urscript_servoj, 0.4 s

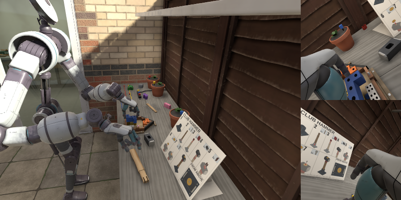R joints -18 46 16 121 -4 -54 58, 518 -600 949, 37 -28 -88, 76 -46 46, 36, tips 22 19 153, 22 96 155, 8 54 93. L joints 30 5 -51 106 -9 -92 49, 557 -143 875, 2 1 -100, -100 3 -2, 49, tips 22 -10 153, 21 -101 155, 9 -56 78. Torso joints 562. Base. Camera 453 -1340 1571, 19 89 -42, 98 -20 2
servoj([-0.3112, 0.8093, 0.2867, 2.1041, -0.0637, -0.9400, 1.0111]) # right
rq_move(179) # right
set_thumb([0.022, 0.019, 0.153]) # right
set_index([0.022, 0.096, 0.155]) # right
set_middle([0.008, 0.054, 0.093]) # right
servoj([0.5301, 0.0891, -0.8981, 1.8583, -0.1584, -1.6001, 0.8535]) # left
rq_move(150) # left
set_thumb([0.022, -0.010, 0.153]) # left
set_index([0.021, -0.101, 0.155]) # left
set_middle([0.009, -0.056, 0.078]) # left
set_torso([0.562])
set_base([0.000, 0.000, 0.0000])

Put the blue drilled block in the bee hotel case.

servoj([-0.3122, 0.8093, 0.2876, 2.1038, -0.0629, -0.9380, 1.0114]) # right
rq_move(178) # right
servoj([0.5228, 0.0705, -0.9088, 1.8142, -0.1809, -1.5728, 0.8719]) # left
rq_move(183) # left
set_thumb([0.022, -0.024, 0.153]) # left
set_index([0.022, -0.089, 0.154]) # left
set_base([0.000, 0.000, 0.0004])
